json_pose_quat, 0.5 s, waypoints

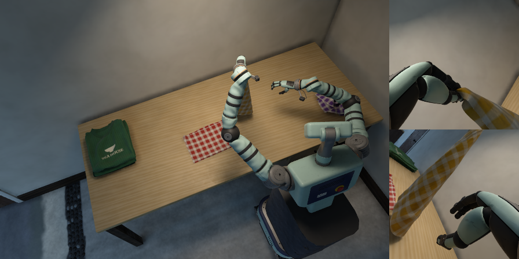R 589 -30 1068, 33 37 -87, 57 65 50, 45, tips 13 10 104, 18 68 105, 3 68 105. L 637 189 1325, 44 -17 -88, -82 32 -47, 0, tips 12 -35 105, 19 -41 105, 4 -39 106. Base. Camera -256 647 2394, 50 -9 -86, -33 -94 -9
{"right": {"position": [0.589, -0.030, 1.068], "rotation": [0.093, 0.339, 0.905, 0.242], "gripper": 0.045, "thumb": [0.013, 0.010, 0.104], "index": [0.018, 0.068, 0.105], "middle": [0.003, 0.068, 0.105]}, "left": {"position": [0.637, 0.189, 1.325], "rotation": [0.137, -0.548, 0.800, -0.200], "gripper": 0.000, "thumb": [0.012, -0.035, 0.105], "index": [0.019, -0.041, 0.105], "middle": [0.004, -0.039, 0.106]}, "base": [0.000, 0.000, 0.000]}

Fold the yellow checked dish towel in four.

{"right": {"position": [0.588, -0.031, 1.067], "rotation": [0.091, 0.337, 0.905, 0.244], "thumb": [0.013, 0.010, 0.105], "index": [0.018, 0.068, 0.106]}, "left": {"rotation": [0.138, -0.551, 0.799, -0.199], "thumb": [0.017, -0.068, 0.087], "index": [0.014, -0.019, 0.093], "middle": [0.004, -0.027, 0.098]}, "base": [-0.002, 0.001, 0.054]}
